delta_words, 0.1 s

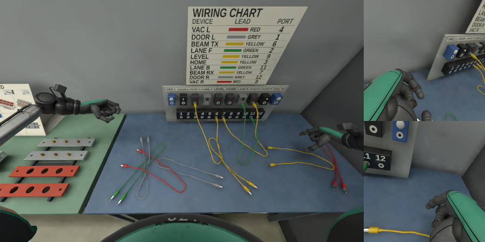R 586 485 332, -32 94 13, 39 1 92, 58, tips 15 -2 125, 15 100 125, 7 44 74, -10 40 66, -21 39 60. L -291 379 392, 73 65 -22, -24 -5 -97, 11, tips 17 -28 106, 17 -66 108, 6 -43 74, -10 -40 66, -22 -39 60. Base. Head 0 45. Camera 596, 0 72 70, 100 0 0

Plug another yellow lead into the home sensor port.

R left 46 up 4 near 1 tipaway 3 ccw 9 tipleft 8 close 15t500511491i500489497m500500499r500500500l500500500 L right 0 open 1t500501500i500500500m500500500r500500500l500500500 B500500500 E500499
